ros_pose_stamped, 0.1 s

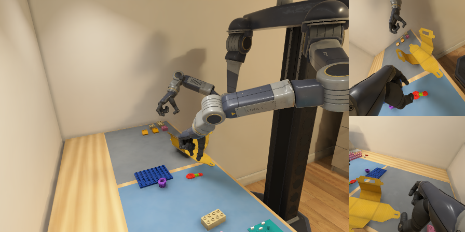R 463 -264 905, -1 50 -87, 100 2 0, 30, tips 16 16 107, 16 78 107, 7 44 74, -10 40 66, -21 39 59. L 508 99 872, -1 -1 -100, -14 99 -1, 14, tips 15 -26 124, 15 -67 125, 6 -44 75, -10 -40 66, -21 -39 60. Base. Camera 824 698 1263, -35 -88 -33, -92 39 -5
right_pose: {position: {x: 0.4632, y: -0.2643, z: 0.9048}, orientation: {x: -0.676, y: -0.691, z: -0.181, w: 0.182}}
right_gripper: {position: 0.0302}
right_thumb: {thumb_x: 0.0162, thumb_y: 0.0159, thumb_z: 0.1069}
right_index: {index_x: 0.0159, index_y: 0.0784, index_z: 0.1074}
right_middle: {middle_x: 0.0065, middle_y: 0.0438, middle_z: 0.0740}
right_ring: {ring_x: -0.0097, ring_y: 0.0401, ring_z: 0.0662}
right_little: {little_x: -0.0210, little_y: 0.0390, little_z: 0.0595}
left_pose: {position: {x: 0.5083, y: 0.0990, z: 0.8722}, orientation: {x: 0.071, y: -0.997, z: 0.004, w: 0.004}}
left_gripper: {position: 0.0141}
left_thumb: {thumb_x: 0.0147, thumb_y: -0.0263, thumb_z: 0.1241}
left_index: {index_x: 0.0149, index_y: -0.0670, index_z: 0.1252}
left_middle: {middle_x: 0.0064, middle_y: -0.0438, middle_z: 0.0746}
left_ring: {ring_x: -0.0097, ring_y: -0.0400, ring_z: 0.0662}
left_little: {little_x: -0.0213, little_y: -0.0390, little_z: 0.0597}
base: {forward: 0.0000, left: 0.0000, turn_left: 0.000}

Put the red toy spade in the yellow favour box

right_pose: {position: {x: 0.4630, y: -0.2642, z: 0.9048}, orientation: {x: -0.676, y: -0.691, z: -0.181, w: 0.182}}
right_gripper: {position: 0.0300}
right_thumb: {thumb_x: 0.0163, thumb_y: 0.0156, thumb_z: 0.1066}
right_index: {index_x: 0.0161, index_y: 0.0783, index_z: 0.1071}
right_middle: {middle_x: 0.0065, middle_y: 0.0438, middle_z: 0.0741}
right_ring: {ring_x: -0.0097, ring_y: 0.0400, ring_z: 0.0656}
right_little: {little_x: -0.0216, little_y: 0.0387, little_z: 0.0595}
left_pose: {position: {x: 0.5095, y: 0.1013, z: 0.8565}, orientation: {x: 0.061, y: -0.998, z: -0.001, w: -0.002}}
left_gripper: {position: 0.0144}
left_thumb: {thumb_x: 0.0148, thumb_y: -0.0263, thumb_z: 0.1241}
left_index: {index_x: 0.0155, index_y: -0.0671, index_z: 0.1253}
left_middle: {middle_x: 0.0064, middle_y: -0.0437, middle_z: 0.0742}
left_ring: {ring_x: -0.0098, ring_y: -0.0406, ring_z: 0.0659}
left_little: {little_x: -0.0208, little_y: -0.0390, little_z: 0.0601}
base: {forward: -0.0001, left: 0.0000, turn_left: 0.000}
